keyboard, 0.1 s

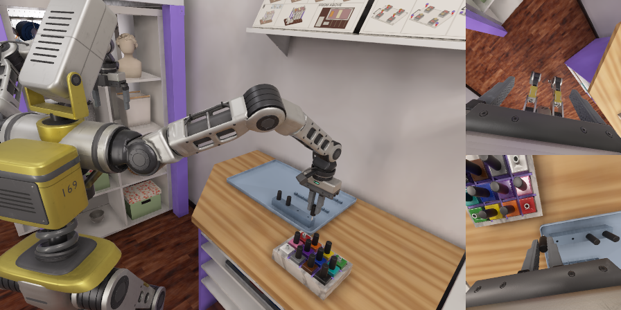R 288 517 711, 0 100 1, -69 -1 72, 16. L -439 294 1000, 0 100 0, 98 0 -20, 110. Base. Camera 628, 2 43 90, 100 -5 0

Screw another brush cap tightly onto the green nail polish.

R> d3 r2 s12 q11 x6
